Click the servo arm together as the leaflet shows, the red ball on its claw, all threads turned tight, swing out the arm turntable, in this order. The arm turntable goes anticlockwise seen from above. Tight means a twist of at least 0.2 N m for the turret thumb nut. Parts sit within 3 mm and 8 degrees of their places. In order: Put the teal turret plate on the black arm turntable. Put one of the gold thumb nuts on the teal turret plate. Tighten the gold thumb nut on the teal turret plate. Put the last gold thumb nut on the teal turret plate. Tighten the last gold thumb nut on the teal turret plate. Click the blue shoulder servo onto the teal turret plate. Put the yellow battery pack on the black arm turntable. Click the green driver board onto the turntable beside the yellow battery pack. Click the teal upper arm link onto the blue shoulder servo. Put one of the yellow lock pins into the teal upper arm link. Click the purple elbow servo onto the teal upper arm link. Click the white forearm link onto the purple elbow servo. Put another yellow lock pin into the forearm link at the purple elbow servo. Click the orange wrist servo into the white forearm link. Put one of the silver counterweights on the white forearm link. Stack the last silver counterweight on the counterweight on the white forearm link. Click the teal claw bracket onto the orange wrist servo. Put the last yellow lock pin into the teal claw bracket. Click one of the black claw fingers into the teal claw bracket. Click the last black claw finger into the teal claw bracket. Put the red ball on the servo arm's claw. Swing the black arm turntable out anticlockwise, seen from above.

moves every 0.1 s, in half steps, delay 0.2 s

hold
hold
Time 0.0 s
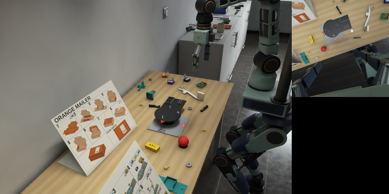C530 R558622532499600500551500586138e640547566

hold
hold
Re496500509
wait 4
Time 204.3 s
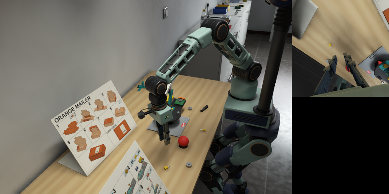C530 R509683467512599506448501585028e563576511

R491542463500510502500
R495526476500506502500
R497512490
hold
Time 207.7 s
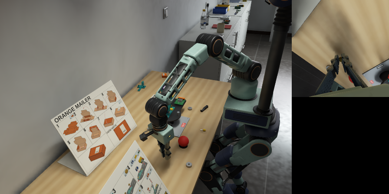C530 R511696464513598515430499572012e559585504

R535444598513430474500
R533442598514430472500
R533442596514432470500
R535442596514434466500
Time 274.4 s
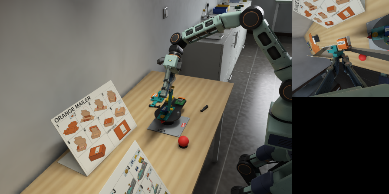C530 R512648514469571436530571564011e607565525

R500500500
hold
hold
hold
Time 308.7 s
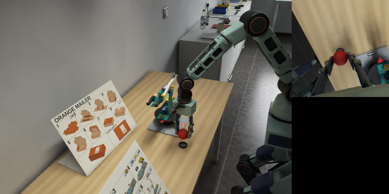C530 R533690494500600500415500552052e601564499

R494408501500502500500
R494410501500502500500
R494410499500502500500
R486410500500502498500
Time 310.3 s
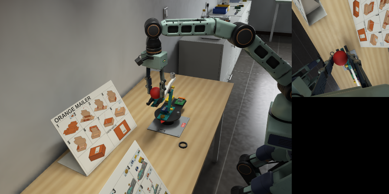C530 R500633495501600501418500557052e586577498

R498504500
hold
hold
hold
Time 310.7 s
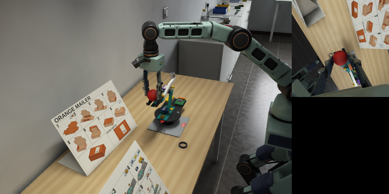C530 R498636495500600501418500558052e585579498

R500506500
R500512498
R498512498
R500508500
R500506500
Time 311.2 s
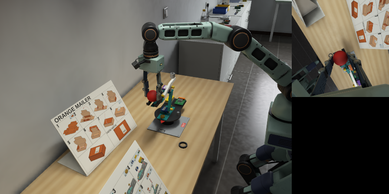C530 R498637495500600501418500558052e585579498

R500506500
R500508500
R500506500
hold
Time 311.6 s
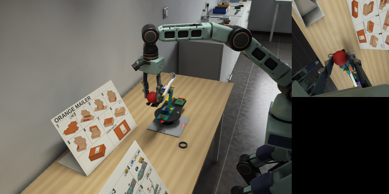C530 R498639495500600501418500558052e585578498

hold
R500502500
R500504500
hold
hold
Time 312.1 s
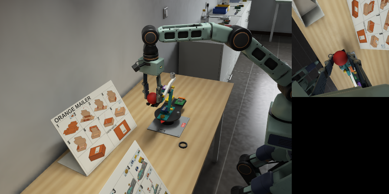C530 R498640495500600501418500558052e585578498

hold
R500502500500500500521
hold
R500500502
hold
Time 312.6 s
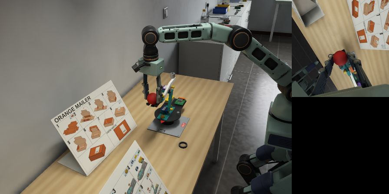C530 R498640495500600501418500558052e585578498

hold
hold
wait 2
R500476498
R500452500
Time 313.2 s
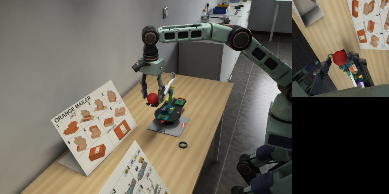C530 R498640495500600501418500558073e585578499

R505446503500506500500
R509456509500512502500
R522476523503528506500
R536498537503546510500
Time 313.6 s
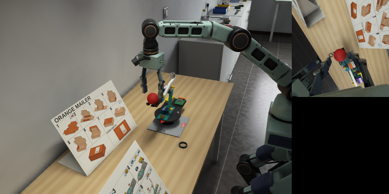C530 R498632496500600501419500559073e584579498

R548512550502560512500e581426502
R553520557500568514460
R555522557500570516460
R557522560499572518460
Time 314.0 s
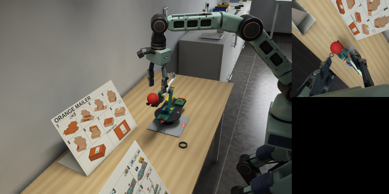C530 R505631503494600503443494582073e597567499

R559524560497570519500
R560532562494570517500
R560550562492568517500
R562568562492562517500
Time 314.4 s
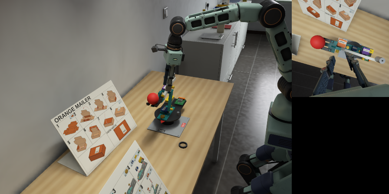C530 R517636516483598508493491599035e615555499

R554586555494546513500
R543600542497528507500
R533610534498514502500
R524608527
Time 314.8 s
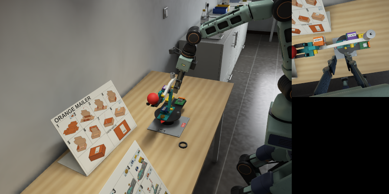C530 R530650529475596511538499593032e626551500

R517594520
R510578515
R503552510
R499532506
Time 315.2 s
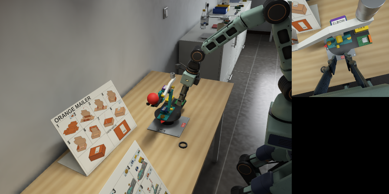C530 R535673535475596512543501590032e619553503

R496514503
R498504500
hold
hold
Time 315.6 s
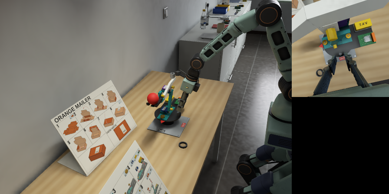C530 R535682537475596512543500590032e614556505

hold
R496516501
R492532503502500498500
R490538503
R492532503
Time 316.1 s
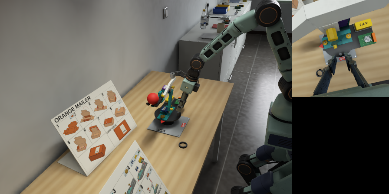C530 R535683537474596512543500590032e613556505

R494526503
R496518503
R498508500
hold
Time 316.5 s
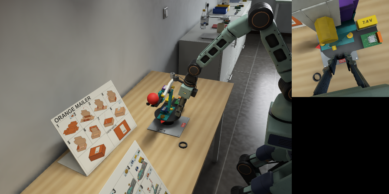C530 R533690538476596512543499590032e607560506

R500500500500500500468
hold
hold
hold
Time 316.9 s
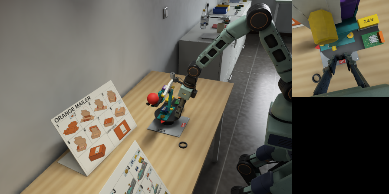C530 R533691538476596512543499590032e606560506

hold
hold
hold
hold
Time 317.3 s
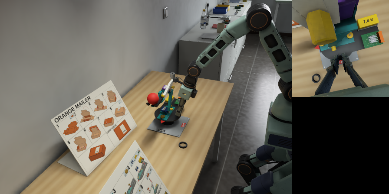C530 R533691538476596513543499590013e606561506

R500500502500494500500
R501498506500488500500
R503500510498480500500
R504500512498474500500
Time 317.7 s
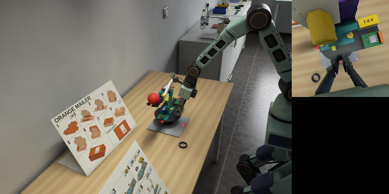C530 R533691538475596512541499591013e606560507

R504500516500472500500
R503500518500472500500
R503500518500470500500
R501500518500470500500
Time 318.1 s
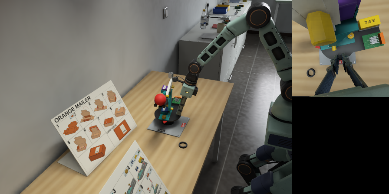C530 R534691541473596506522500597013e609560514

R501500520502472500500
R499500520502472500500
R499500520502472500500
R497500521502472502500
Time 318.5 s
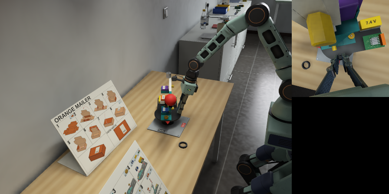C530 R535691545473596499499500600013e612561523

R495500521500472502500
R495500521500472500500
R493500519502472500500
R491500520502472502500
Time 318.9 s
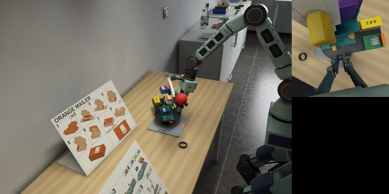C530 R535691549473596493475501597013e613564531

R490500518502472502500
R488500518502472502500
R488500518500472500500
R486500516500472500500
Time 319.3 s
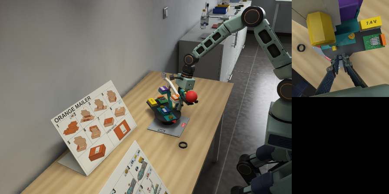C530 R533691552476596487454500589013e614567538

R486500516500472502500
R484500514500472502500
R484502512502472502500
R483502511502472502500
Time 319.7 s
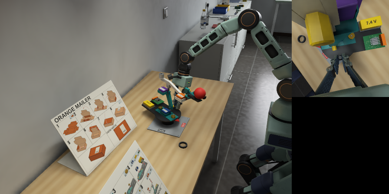C530 R531691556480596482434501575013e613572544

R481502511500472502500
R481502509500472502500
R481502507500474502500
R481502507500476502500
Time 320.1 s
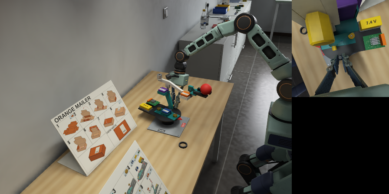C530 R529691559484596478419500558013e610578549

R484502504500480502500
R486502502500486500500
R490502499500492500500
R492502499500496502500
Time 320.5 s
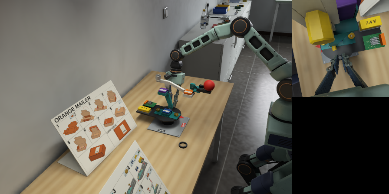C530 R526691561489596475409500542013e607583552

hold
hold
hold
R495502497502502500518
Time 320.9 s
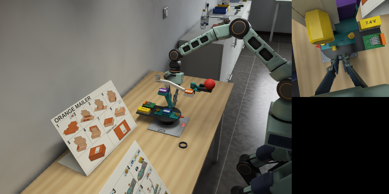C530 R525691561489596474408500539013e606585552

hold
hold
hold
R500500500
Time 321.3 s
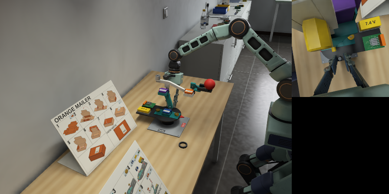C530 R524691560490596475408500539026e606585552

hold
R501486504
R506464513
R515448530
R524442553
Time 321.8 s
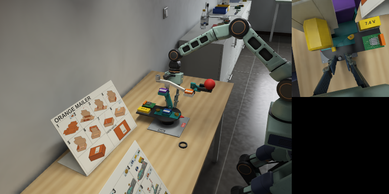C530 R525690561489596475408500539031e606584552

R531440572498500500538
R534440582
R536444584
R533450574
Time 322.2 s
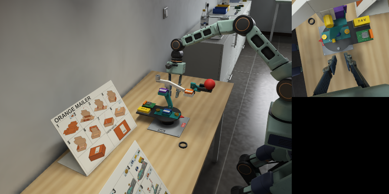C530 R529678571489596475408500539033e612581553

R524460557
R516474538
R509486521
hold
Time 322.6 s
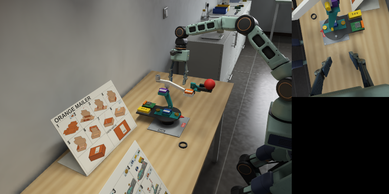C530 R536666588489596475408500539069e615582557

hold
hold
hold
hold
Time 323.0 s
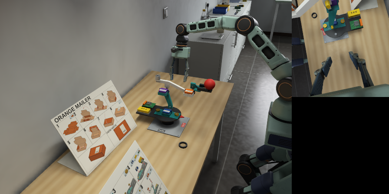C530 R538664590489596475408500539069e616583557

hold
hold
hold
hold
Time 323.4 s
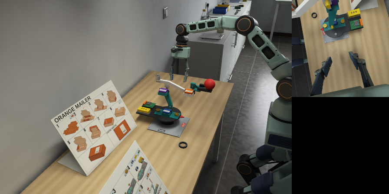C530 R538665590489596475408500539069e615583557

hold
hold
hold
hold
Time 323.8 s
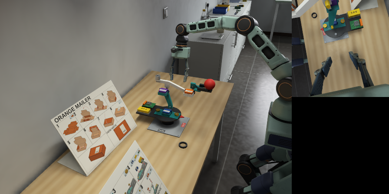C530 R538665590489596475408500539069e615583557

done
